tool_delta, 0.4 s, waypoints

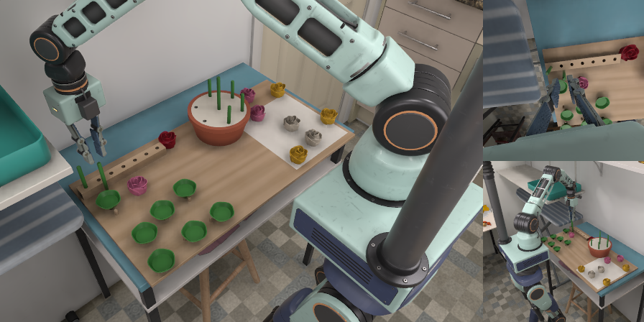R -314 659 660, 1 100 1, 63 -1 78, 20. Base. Camera 1586, 2 72 70, 100 -3 0

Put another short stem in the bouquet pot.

R500500542500500500500
